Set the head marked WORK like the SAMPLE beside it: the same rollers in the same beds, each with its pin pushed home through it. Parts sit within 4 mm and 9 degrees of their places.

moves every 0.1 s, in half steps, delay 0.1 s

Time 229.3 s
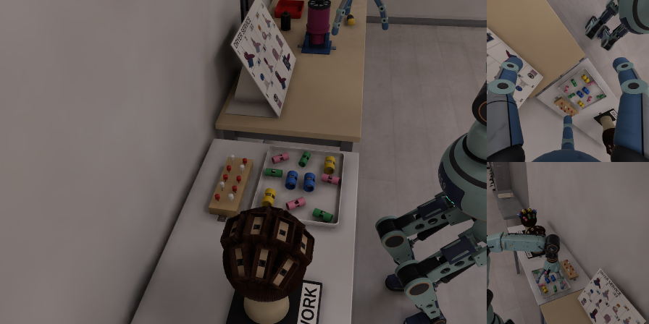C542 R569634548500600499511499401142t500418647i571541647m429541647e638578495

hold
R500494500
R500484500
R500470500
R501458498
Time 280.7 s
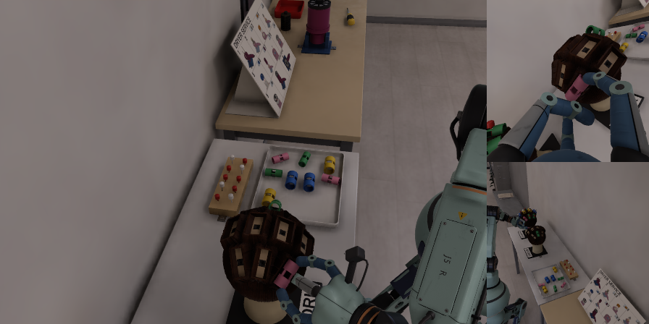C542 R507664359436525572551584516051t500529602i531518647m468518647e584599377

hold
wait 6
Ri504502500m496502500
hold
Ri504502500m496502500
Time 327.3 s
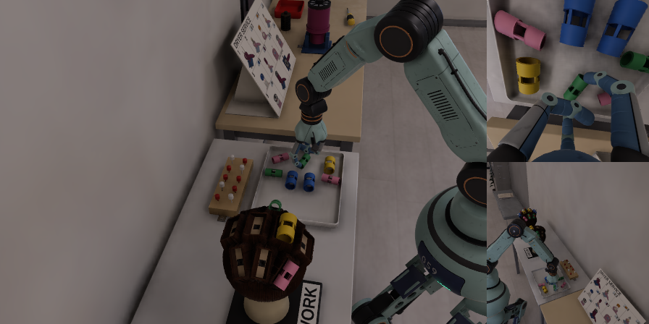C542 R535722502500600500413500550051t500529602i532518647m469517647e572597453

Ri496499499m504499499
Ri495500499m503500499
hold
hold
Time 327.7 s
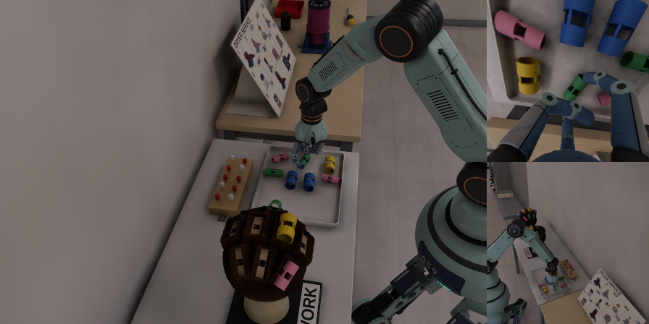C542 R535722502500600500413500550051t500529602i532518646m469517647e572597453

R500488500
R500474500
R499458497497500501500
R495444490496500500500
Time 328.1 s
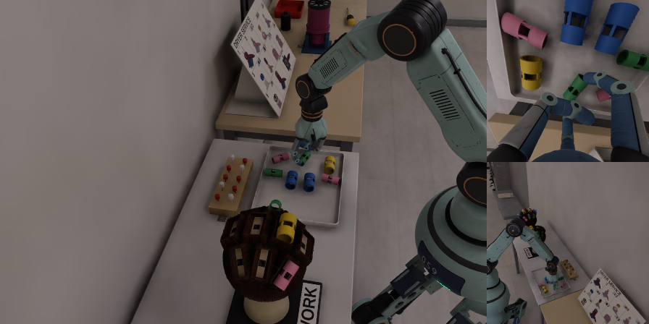C542 R535717502500600499413500550051t500529602i531518646m468517647e574594451

R485434472491500499500
R475432454487500502500
R468434441483500501500
R464434433480500502500
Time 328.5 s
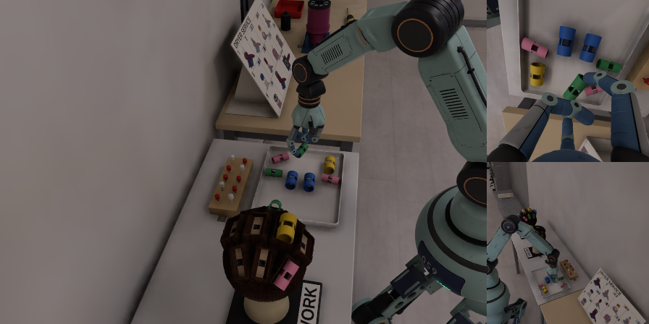C542 R529700491499599489413505550051t500529602i531518646m468517647e579590444

R460440428480500502500
R457442424477500502500
R458446423476500501500
R458446423476500501500
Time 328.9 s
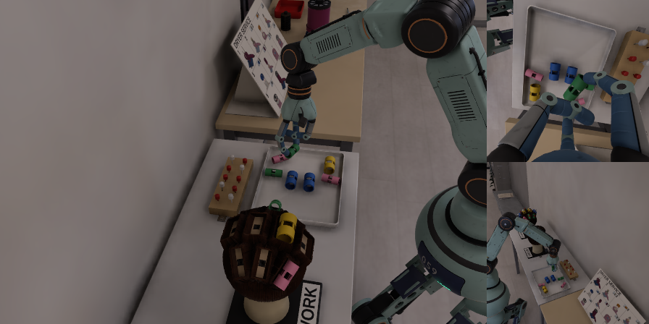C542 R520687474498596473413512549051t500529602i531518646m468517647e580588439

R457448422477500502500
R457450422476500504500
R456450419475500503500
R456452419475500503500
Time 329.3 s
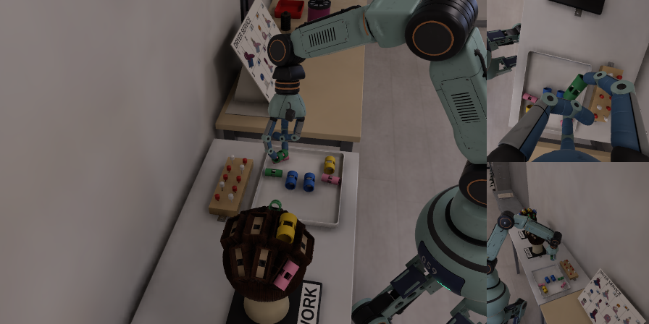C542 R510676456496590457413518546051t500529602i531518646m468517647e580587436

R456452419476500501500
R458454420476500501500
R457456417475500503500
R458460415477500502500
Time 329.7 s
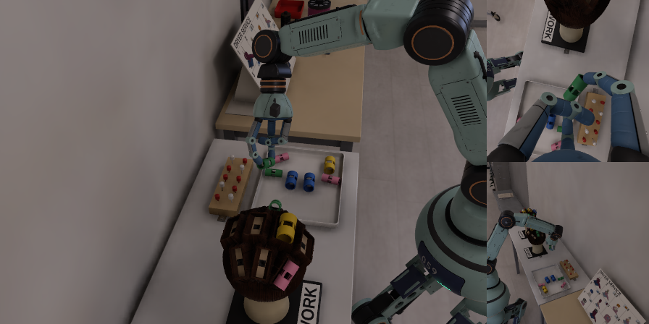C542 R501665437495582442413525542051t500529602i531518646m468517647e578588433

R458462415480500502500
R462466420482500503500
R468474426482500503500
R476482436485500502500
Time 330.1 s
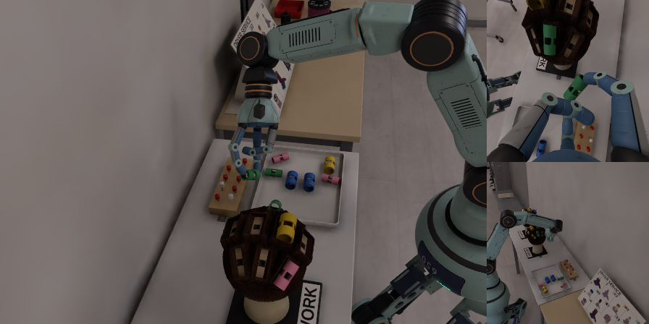C542 R494659421495575434412528539051t500529602i531518646m468517647e575589430

R481492446490500501500
R490502459493502500500
R498508473
R501508484499500502500
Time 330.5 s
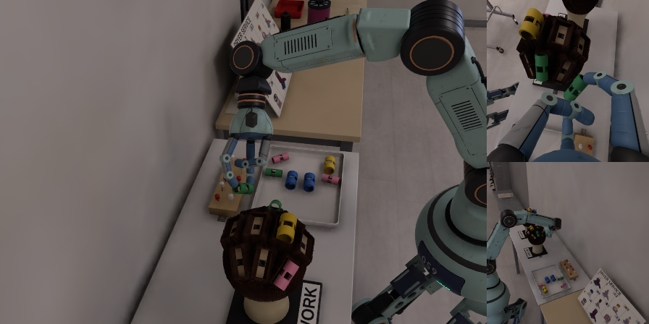C542 R491659411494571430412530538051t500529602i531518646m468517647e575590428

R501506494
hold
R500500500
hold
hold
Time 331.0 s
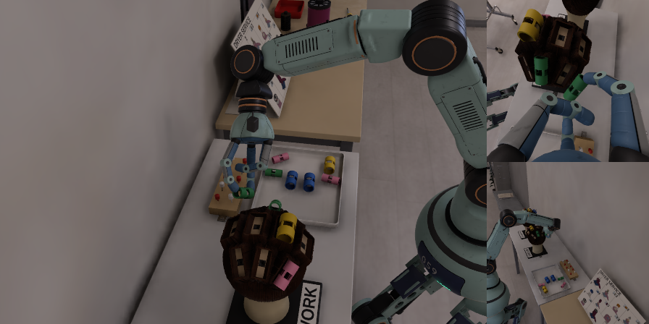C542 R491659411494571430412530538051t500529602i531518646m468517647e575590428

hold
R506502494
R515504488502502501500
R517502484502504504500
R517500484504504505500
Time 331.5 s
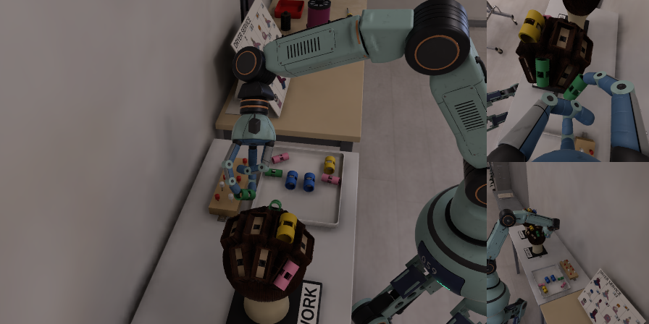C542 R493660409492571430412529539051t500529602i531518646m468517647e578588426

R513504487
R507508488
R501508491
R501506494
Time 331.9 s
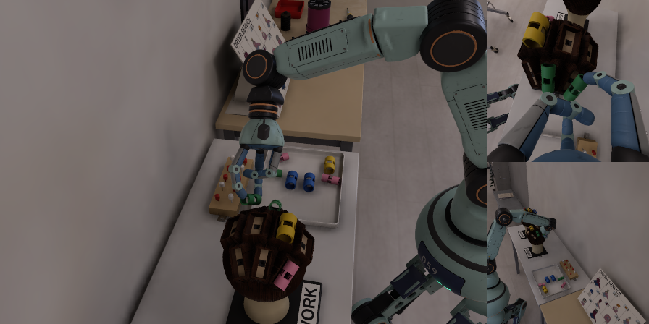C542 R495661406490572431413527540051t500529602i531518646m468517647e580586424

R502506497
R503506499
hold
R501500503
